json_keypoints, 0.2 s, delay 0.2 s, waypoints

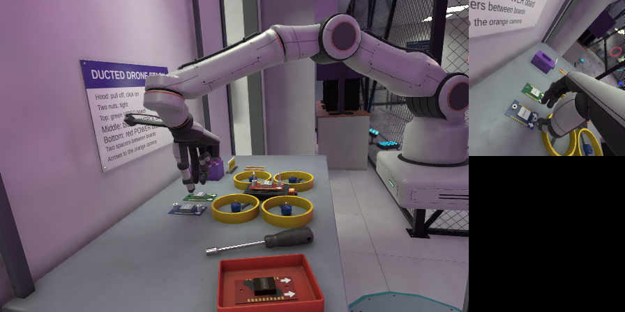R 721 195 955, 0 -3 -100, 0 -100 3, 38, tips 21 37 177, 33 96 178, 9 96 178, -14 57 94, -30 55 85. Base. Camera 383 887 1215, 28 -93 -25, -96 -27 -8
{"arm": {"points": [721.5, 198.2, 1075.1, 721.3, 223.8, 954.3, 721.3, 165.9, 955.9], "thumb": [20.9, 36.9, 177.0], "index": [33.4, 96.1, 177.9], "middle": [9.3, 96.2, 178.2], "ring": [-14.2, 57.0, 93.7], "little": [-30.4, 55.4, 84.6]}, "base": [0.0, 0.0, 0.000]}

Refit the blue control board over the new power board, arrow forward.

{"arm": {"points": [754.7, 197.6, 1025.7, 753.7, 223.3, 904.9, 754.1, 165.4, 906.5], "thumb": [21.0, 36.6, 177.0], "index": [34.0, 96.5, 177.9], "middle": [9.3, 96.3, 178.2], "ring": [-14.3, 57.2, 93.5], "little": [-30.0, 55.4, 84.3]}, "base": [0.3, -0.5, 0.000]}
